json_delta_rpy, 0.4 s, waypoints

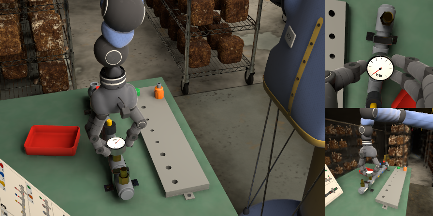R 703 137 88, 0 1 -100, 99 12 0, 40, tips 0 -32 176, 15 32 178, -15 31 178. Camera 832 1075 862, -21 -79 -58, -97 25 1

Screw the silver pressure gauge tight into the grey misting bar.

{"arm": {"position": {"x": -0.3, "y": -0.6, "z": 1.0}, "rotation": {"roll": 0.2, "pitch": 0.2, "yaw": 15.8}, "grip": 0.31, "thumb": {"thumb_x": 0.0, "thumb_y": -2.9, "thumb_z": 0.1}, "index": {"index_x": 0.0, "index_y": 4.4, "index_z": 0.0}, "middle": {"middle_x": 0.0, "middle_y": 4.1, "middle_z": -0.1}}}
